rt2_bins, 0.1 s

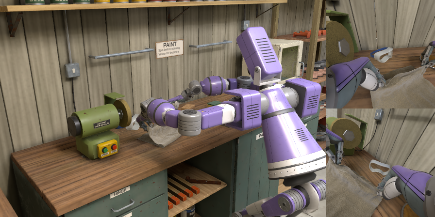R 536 321 962, -7 30 -95, 72 68 16, 0, tips 15 45 123, 22 54 127, 4 49 126, -12 47 122. L 429 495 964, 19 -47 -86, -90 -43 3, 0, tips 13 -47 123, 22 -52 126, 2 -49 126, -13 -48 122. Camera -1011 1090 1582, 86 -40 -31, -43 -90 -3

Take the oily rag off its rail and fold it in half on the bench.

0 132 131 119 129 127 130 255 128 128 128 128 128 128 128 128 128 128 128 128 133 131 120 129 126 130 255 128 128 128 128 128 128 128 128 128 128 128 128
